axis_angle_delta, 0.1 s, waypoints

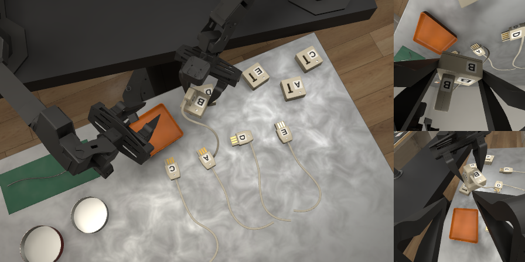R 404 -63 230, -49 65 -58, 80 60 0, 40. L 364 53 152, 46 -38 -81, 65 76 1, 54. Camera 705 -3 1096, -27 4 -96, 22 98 -2

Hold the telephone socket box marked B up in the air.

right position: -0.7 1.9 -1.2; rotation: 0.26 -0.89 0.37 1.0
left position: 0.2 -4.5 -0.2; rotation: -0.07 0.07 -1.00 12.4; gripper: 4.9
